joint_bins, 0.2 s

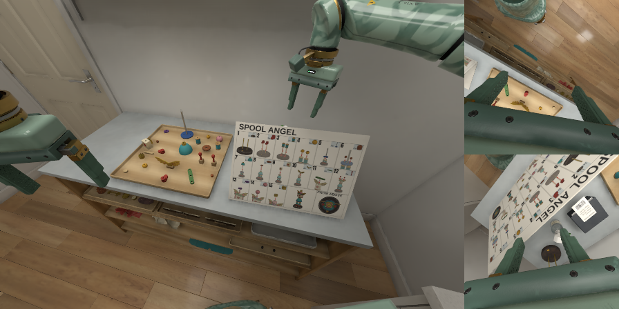R joints 124 39 -107 76 -110 118 -134, 549 -272 331, -1 0 -100, 77 64 0, 61. L joints 142 62 -112 127 155 -114 99, 350 264 325, 0 0 -100, 0 100 0, 110. Torso joints 333. Base. Head -7 44. Camera 150 -10 553, 72 -9 -69, -12 -99 0

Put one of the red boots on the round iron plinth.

132 137 134 159 129 129 150 82 128 128 128 128 128 128 128 255 128 128 128 128 128 128
